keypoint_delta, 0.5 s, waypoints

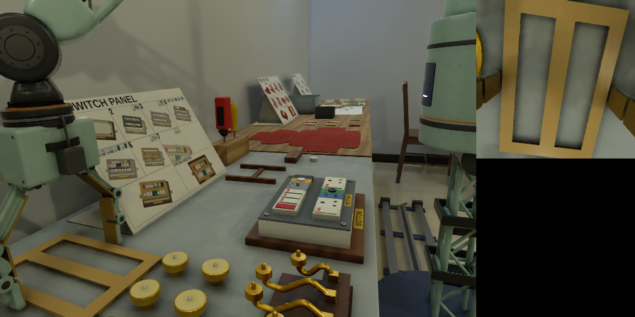R -288 296 451, 0 100 0, 42 0 91, 167. Base. Camera 304, -1 26 96, 100 5 0

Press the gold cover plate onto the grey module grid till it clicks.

R500500500507500516494500484 B500501500
